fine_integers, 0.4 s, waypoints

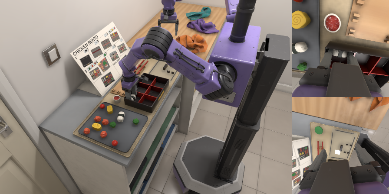R 464 -259 217, 0 0 -100, -93 -37 0, 94. L 503 191 45, 0 0 -100, -2 -100 0, 49. Base. Camera 34 916 850, 34 -64 -69, -90 -43 -4
46440,-25946,21677,-25939,17622,-3,9400,50298,19134,4466,-31415,244,39,4916,0,0,0

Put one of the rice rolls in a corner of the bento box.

46437,-25961,21697,-25938,17622,0,9400,50253,19198,5920,-31418,245,10,6416,1,0,-2
